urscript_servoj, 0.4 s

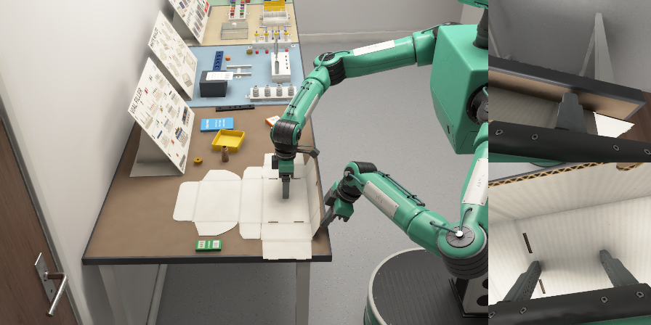R joints 76 7 -92 73 77 -82 67, 625 54 15, 2 0 -100, 0 100 0, 90. L joints 56 60 -78 126 45 -71 70, 510 245 25, 41 -9 -91, 0 100 -10, 0. Torso joints 689. Base. Camera 657 1409 1075, 6 -81 -58, -100 -4 -5
servoj([1.3344, 0.1194, -1.6032, 1.2748, 1.3426, -1.4365, 1.1701]) # right
rq_move(47) # right
servoj([0.9746, 1.0552, -1.3559, 2.2042, 0.7905, -1.2390, 1.2263]) # left
rq_move(255) # left
set_torso([0.689])
set_base([0.000, 0.000, 0.0000])

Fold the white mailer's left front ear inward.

servoj([1.3165, 0.1160, -1.6155, 1.2655, 1.3406, -1.4286, 1.1636]) # right
rq_move(46) # right
servoj([1.0283, 1.0500, -1.3409, 2.0002, 1.0227, -1.0683, 1.0340]) # left
rq_move(252) # left
set_base([0.000, 0.000, 0.0002])
